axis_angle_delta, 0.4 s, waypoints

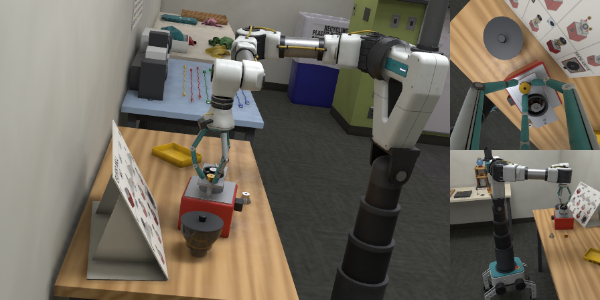R 540 -18 174, 0 0 -100, 23 -97 0, 35, tips 0 -24 199, 20 12 199, -21 12 199. Base. Camera 923 1397 772, -26 -91 -33, -96 23 14

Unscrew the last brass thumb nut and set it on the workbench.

position: 0.0 0.0 0.0; rotation: 0.03 -0.08 -1.00 1.2; gripper: 3.0; thumb: 0.0 0.3 0.0; index: -0.3 -0.1 0.0; middle: 0.3 -0.2 0.0
base: 0.0 0.0 0.0
